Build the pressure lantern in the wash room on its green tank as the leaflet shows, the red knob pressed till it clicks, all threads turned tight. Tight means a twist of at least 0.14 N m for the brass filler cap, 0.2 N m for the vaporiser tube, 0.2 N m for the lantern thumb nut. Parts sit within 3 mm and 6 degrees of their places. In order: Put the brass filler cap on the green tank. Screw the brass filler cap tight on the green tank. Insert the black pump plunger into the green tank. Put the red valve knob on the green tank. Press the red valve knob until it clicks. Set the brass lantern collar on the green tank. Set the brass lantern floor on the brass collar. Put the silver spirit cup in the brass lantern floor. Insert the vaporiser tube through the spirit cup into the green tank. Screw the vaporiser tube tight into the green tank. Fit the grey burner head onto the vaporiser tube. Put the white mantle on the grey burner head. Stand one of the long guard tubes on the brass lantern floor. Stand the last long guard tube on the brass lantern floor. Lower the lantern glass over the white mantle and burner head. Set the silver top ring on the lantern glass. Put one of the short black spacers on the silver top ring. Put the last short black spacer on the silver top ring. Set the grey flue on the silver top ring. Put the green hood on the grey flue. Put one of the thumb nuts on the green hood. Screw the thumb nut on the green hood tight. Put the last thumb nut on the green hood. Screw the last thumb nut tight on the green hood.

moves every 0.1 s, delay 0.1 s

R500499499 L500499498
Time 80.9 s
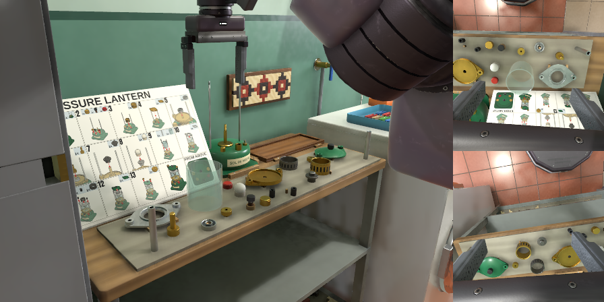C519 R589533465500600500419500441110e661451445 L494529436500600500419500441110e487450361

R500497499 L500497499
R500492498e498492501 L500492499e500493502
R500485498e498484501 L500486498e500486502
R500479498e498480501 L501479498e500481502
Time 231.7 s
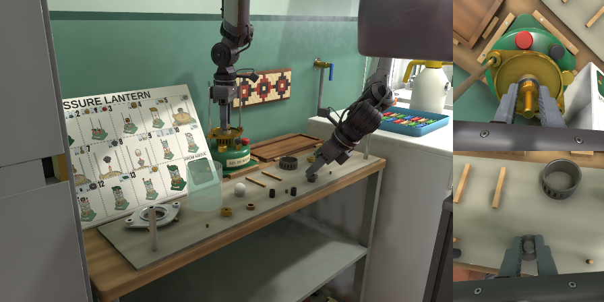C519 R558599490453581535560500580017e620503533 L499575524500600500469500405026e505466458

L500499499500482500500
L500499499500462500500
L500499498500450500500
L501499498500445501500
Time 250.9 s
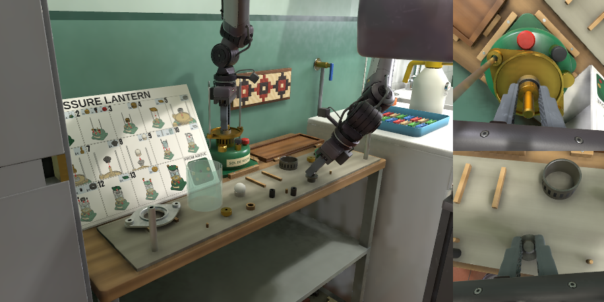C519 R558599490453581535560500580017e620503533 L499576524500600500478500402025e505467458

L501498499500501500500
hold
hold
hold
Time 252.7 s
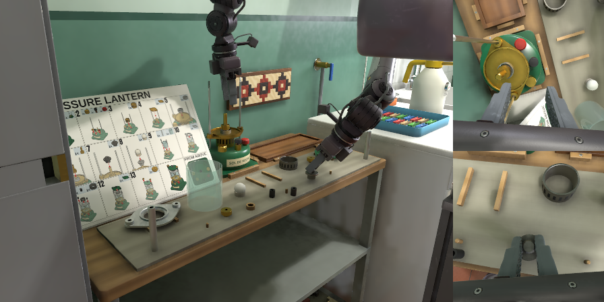C519 R558596490453581535560500580017e622502534 L503553509511599511537506407045e482455433

R475472513 L512505459505471493500
R468475516500501501500 L511505462505473494500
R464476519500502501500 L509505464505474495500
R462475520 L508505463504474494500
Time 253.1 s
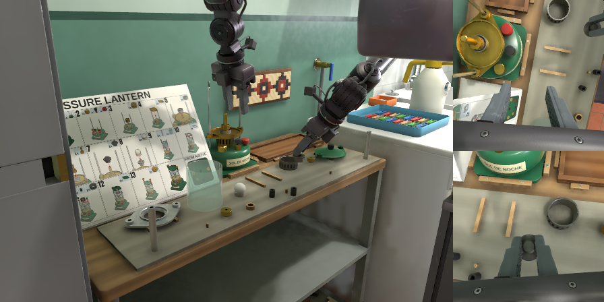C519 R547584495453581535561500579017e636508531 L507555491512596526575508434045e472461409

R461474520501502500500 L508506463505474494500
R458470522501502501500 L508511464505472494500
R456469523500502501500 L507516467506470494500e503515460
R456469524500503500500 L505522475507469496500e504516471
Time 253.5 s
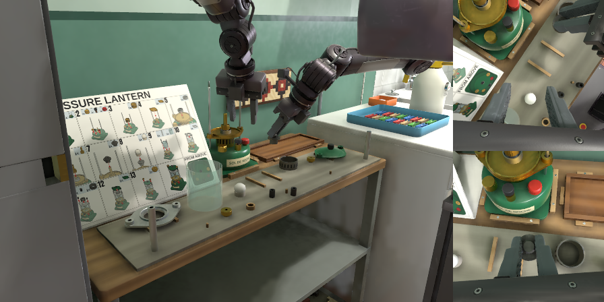C519 R530573504454581537563500578017e635522519 L510559474508592537596504471045e471468388

R456469524 L502529481508468499500e504519483
R459470523501502501500 L500535488508468501500
R465473520501502501500 L498539494508469503500
R476481514 L497542497507469503500
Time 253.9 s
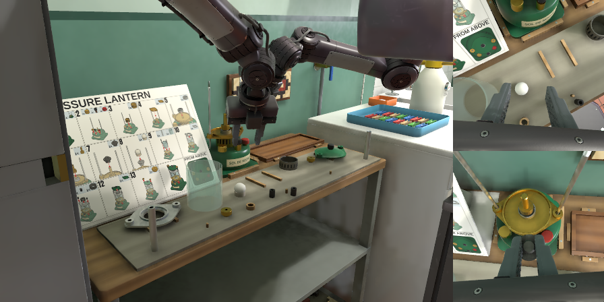C519 R510560514456581538565500576017e617530509 L511571466490587548598501520045e472476379

R486488508 L497541498507472503500
R495494503 L499531499506479503500
L500518499504487502500
L501508500502494501500
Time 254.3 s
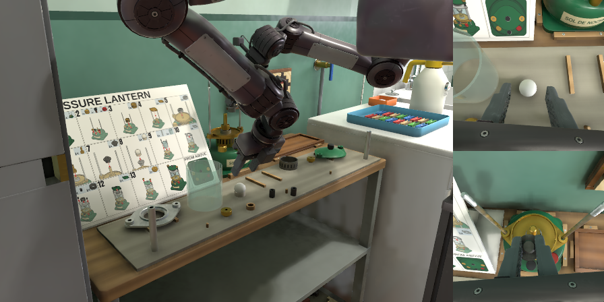C519 R502555518456581539566500575017e609528507 L509588465466582547581501558045e474491390

hold
R501499500
hold
hold
hold
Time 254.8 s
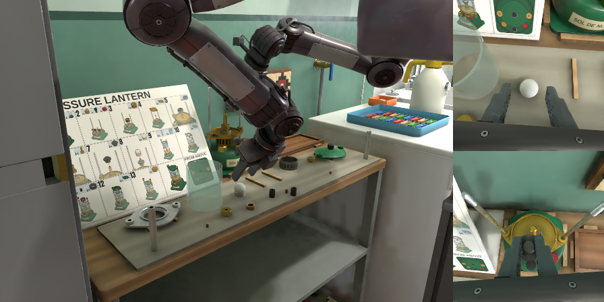C519 R502555518456581539566500575017e609528508 L509591465463581546578500562045e474493393

R502498500 L502500501
R503498501 L502500502
hold
hold
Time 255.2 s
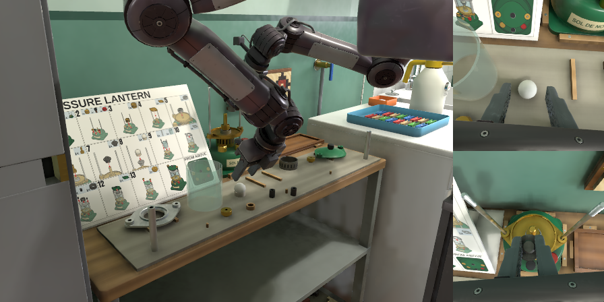C519 R502555519456581539566500575017e609528507 L509591465463581546578500562045e474493393

hold
R499500503 L498504504
R496501507 L494509508
R493501511 L495512507
R491501513 L498514504
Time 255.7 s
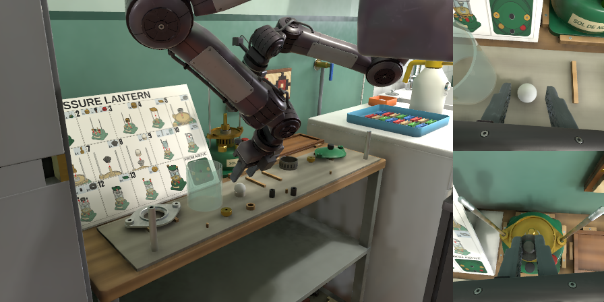C519 R501555520456581539566500575017e608527509 L508593467463581546578500562045e475494393

R492501511 L500515502
R495500508 L501515500
R498501504 L502514499
R501503501 L502512498e502504508
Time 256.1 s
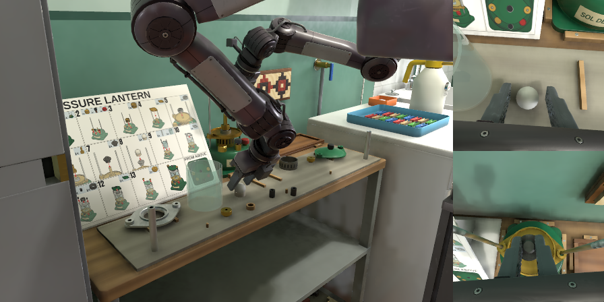C519 R497556525456581539566500575017e606524511 L507600469463581546578500562045e476497397

R502505499 L502506499
R502506499
R501506500
R501507500
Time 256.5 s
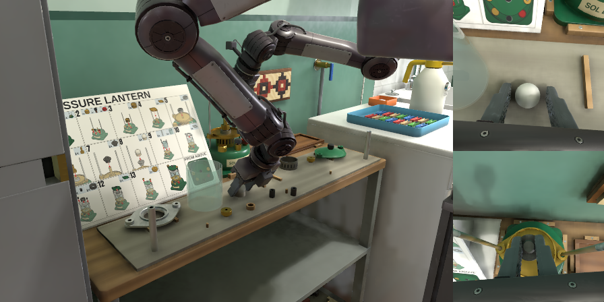C519 R497558525456581539566500575017e607523513 L507603468463581546578500562045e477498399

R502506500
R502505500
hold
hold
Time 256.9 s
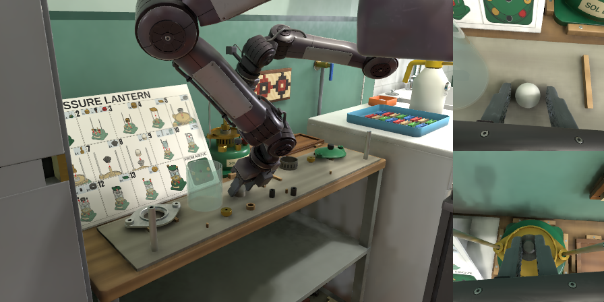C519 R497561525456581539566500575017e607522514 L507603468463581546578500562045e477498399

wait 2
R501501499500500500510 L501500500500500500497
L501500500500500500496
hold
R501500500
L501499499500500500497
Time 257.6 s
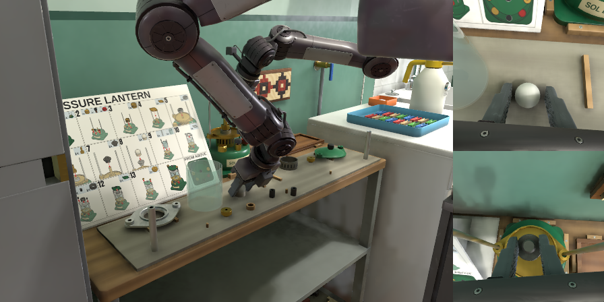C519 R497562525456581539566500575027e607522514 L507603468463581546578500562041e477498399

hold
L501499500500500500497
hold
L501499500500500500497
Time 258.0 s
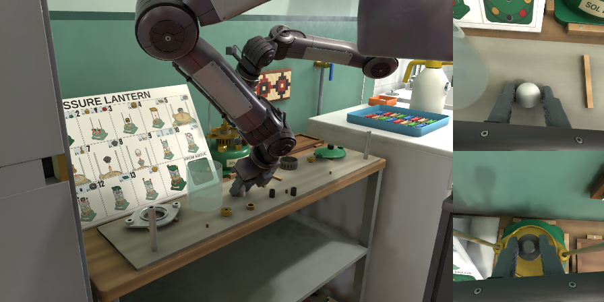C519 R497562525456581539566500575027e607522514 L507603468464581546578500562035e477498399

hold
L501499499500500500497
hold
hold
